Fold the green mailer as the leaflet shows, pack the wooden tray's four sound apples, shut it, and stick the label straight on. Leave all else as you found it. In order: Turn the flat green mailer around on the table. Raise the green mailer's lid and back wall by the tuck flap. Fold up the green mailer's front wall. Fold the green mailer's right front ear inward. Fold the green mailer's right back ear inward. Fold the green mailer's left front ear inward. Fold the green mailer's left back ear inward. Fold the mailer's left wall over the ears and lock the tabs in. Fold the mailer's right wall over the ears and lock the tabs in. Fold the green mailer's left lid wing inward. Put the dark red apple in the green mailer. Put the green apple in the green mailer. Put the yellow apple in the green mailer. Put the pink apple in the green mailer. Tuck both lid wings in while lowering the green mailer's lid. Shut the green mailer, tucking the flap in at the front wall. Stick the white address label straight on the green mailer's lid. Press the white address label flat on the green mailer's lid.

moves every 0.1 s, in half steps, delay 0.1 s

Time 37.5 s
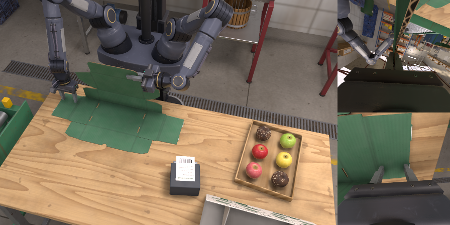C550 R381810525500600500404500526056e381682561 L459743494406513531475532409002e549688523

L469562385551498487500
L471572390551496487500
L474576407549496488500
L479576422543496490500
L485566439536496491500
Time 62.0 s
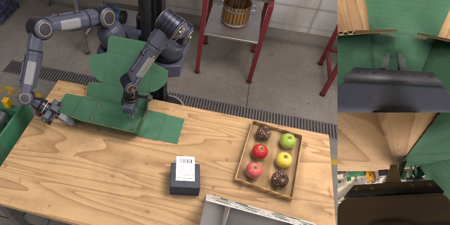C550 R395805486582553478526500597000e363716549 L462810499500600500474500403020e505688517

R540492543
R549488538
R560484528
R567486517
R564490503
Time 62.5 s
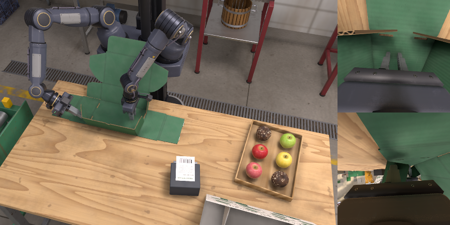C550 R408802494582553478526500597000e364708553 L462810499500600500474500403020e505688517

R557496494
R549502482
R541506474
R530508471
R521508476
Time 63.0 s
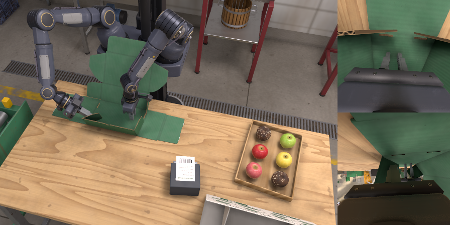C550 R419803489582553478526500597000e368709548 L462810499500600500474500403020e505688517

R512504488
R507500494
hold
hold
hold
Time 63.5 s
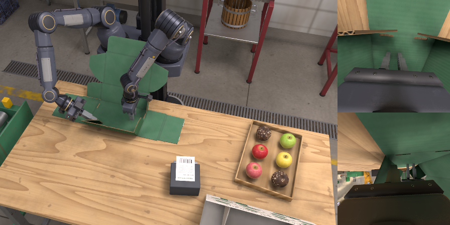C550 R420803488582553478526500597000e369710547 L462810499500600500474500403020e505688517

R498498506
R484492522
R463486541
R428488548
R401492549
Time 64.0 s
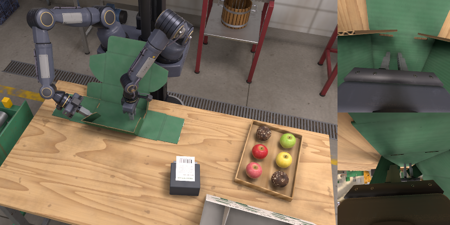C550 R413801494582553478526500597000e365707552 L462810499500600500474500403020e505688517

R402496572
R425498601
R450500624
R465500629
R485506628
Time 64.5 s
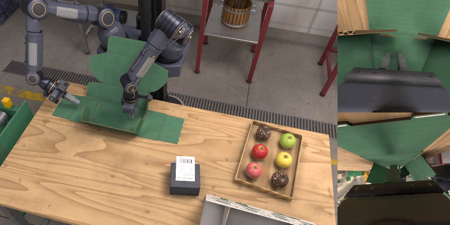C550 R395801520582553478526500597000e357701568 L462810499500600500474500403020e505688517

R504512614
R524516602
R541514583
R559510540
R567504500
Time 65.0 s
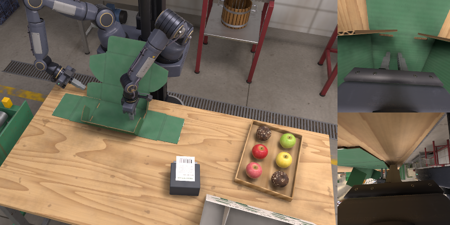C550 R401804542582553478526500597000e354698577 L462810499500600500474500403020e505688517

R550500469
R522498457 L502520501
R505500448
R506500446
R507500462
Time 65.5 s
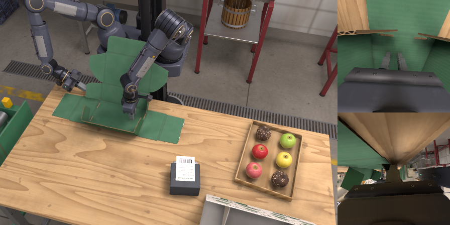C550 R407804532582553478526500597000e356700571 L462810499500600500474500403020e505688517

hold
R506502496
hold
hold
hold
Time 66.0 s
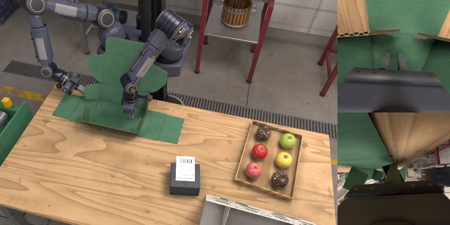C550 R408805530582553478526500597000e356700569 L462810499500600500474500403020e505688517

R513490479
R527482457
R542480448
R550484458
R554488469
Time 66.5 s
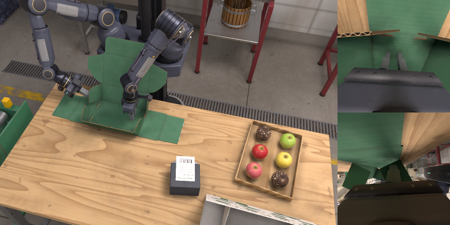C550 R415801521582553478525500597000e360699565 L462810499500600500474500403020e505688517

R554494480500500500500
R552502494
R549508503
R539510510
R529510512
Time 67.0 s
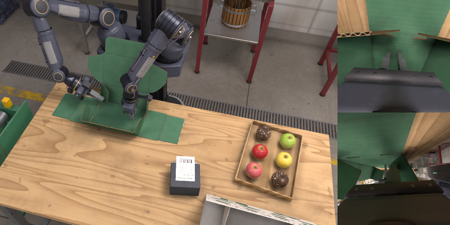C550 R426802519582553479525500597000e362700562 L462810499500600500474500403020e505688517

R516506509
hold
hold
hold
hold
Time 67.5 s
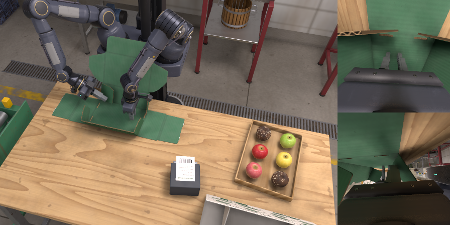C550 R429803520582553478525500597000e361701561 L462810499500600500474500403020e505688517

R496498498
R476490490
R449482483
R414480487
R387482500499496502500
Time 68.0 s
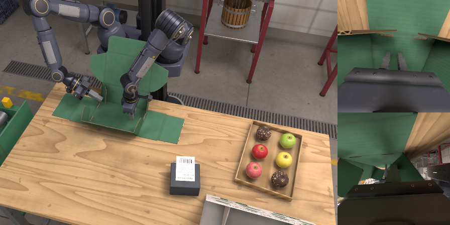C550 R419800518582553478525500597000e362698563 L462810499500600500474500403020e505688517

R374486505492478514500
R381492504484458528500
R392496500477442540500
R397500498474436546500
R398500496472432547500
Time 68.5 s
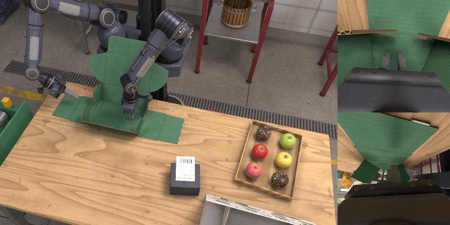C550 R389798519571571498487516598000e364694564 L462810499500600500474500403020e505688517

R400500495472432545500
R409502494475434544500
R423506491476438542500
R448512489478446536500
R470516489482454532500
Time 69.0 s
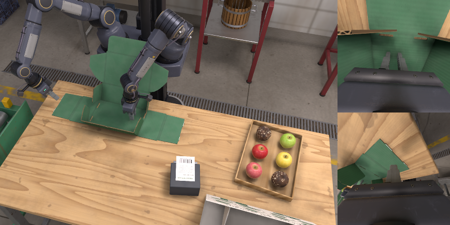C550 R367799517538592510432520571000e368691562 L462810499500600500474500403020e505688517

R485520489484460528500
R489520489485464526500
R489520489485464526500
R489518489485462526500
R490518487485462526500
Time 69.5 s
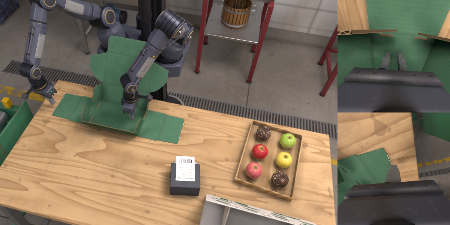C550 R363805514512599506409509541000e373688560 L462810499500600500474500403020e505688517

R489516489485466524500
R494510493491478516500
R499502497
hold
hold
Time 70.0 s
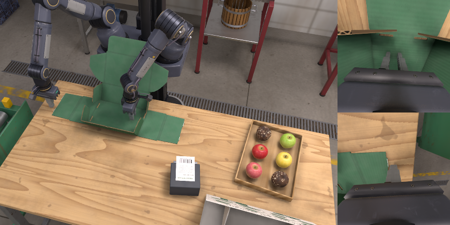C550 R362807513500600500403500525000e376687559 L462810499500600500474500403020e505688517

R504510502
R505520504
R506520502
R506510500
R512504497
R519502497
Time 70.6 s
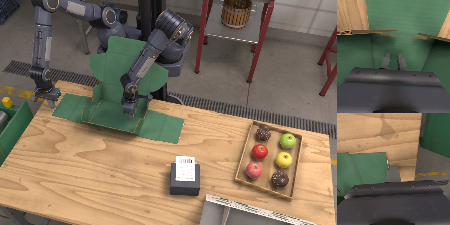C550 R362810513500600500403500525000e375689558 L462810499500600500474500403020e505688517

R519496497
R512488497
R512474497
R517458496
R522450494
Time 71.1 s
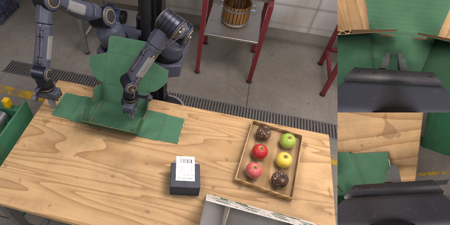C550 R364807513499600500403499526000e378686559 L462810499500600500474500403020e505688517

R528446495
R534450493
R536456491
R532468492
R522482494
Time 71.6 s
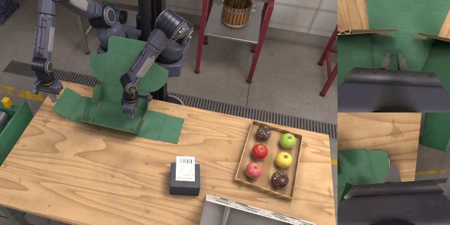C550 R369795511499600500403499526000e382679564 L462810499500600500474500403020e505688517

R495498502
R467512510 L501514503500500500512
R453536513 L502482501
R460558511 L504444502500500500525
R479568508 L502410501e544454534
